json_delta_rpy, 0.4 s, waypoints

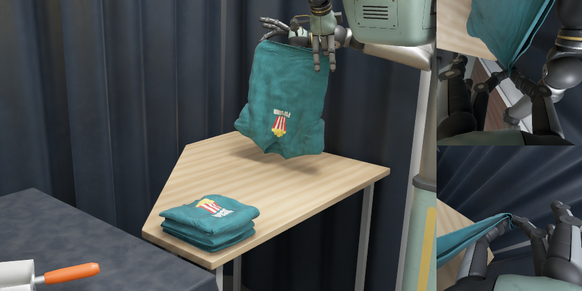R 613 -245 1156, 90 42 -13, 32 -40 86, 0, tips 0 -8 145, 23 77 145, 0 8 148, -23 78 145. L 362 -229 1156, 10 -54 -84, 35 -77 54, 0, tips 0 10 145, 23 -78 146, 0 -6 149, -23 -77 145. Base. Camera -479 1261 1353, 62 -73 -29, -76 -65 1

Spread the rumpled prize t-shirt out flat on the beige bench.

{"right": {"position": {"x": 0.4, "y": -0.2, "z": 0.1}, "thumb": {"thumb_x": 0.0, "thumb_y": 28.6, "thumb_z": -18.0}, "index": {"index_x": 0.0, "index_y": 0.8, "index_z": -0.1}, "middle": {"middle_x": 0.0, "middle_y": -42.9, "middle_z": -31.7}, "ring": {"ring_x": 0.0, "ring_y": 0.1, "ring_z": -0.1}}, "left": {"position": {"x": -0.2, "y": -0.4, "z": -0.1}, "thumb": {"thumb_x": 0.0, "thumb_y": -14.3, "thumb_z": -6.2}, "index": {"index_x": 0.0, "index_y": 0.9, "index_z": 0.0}, "middle": {"middle_x": 0.0, "middle_y": 24.1, "middle_z": -13.1}, "ring": {"ring_x": 0.0, "ring_y": -0.1, "ring_z": -0.1}}, "base": {"forward": 0.0, "left": -0.1, "turn_left": 0.0}}
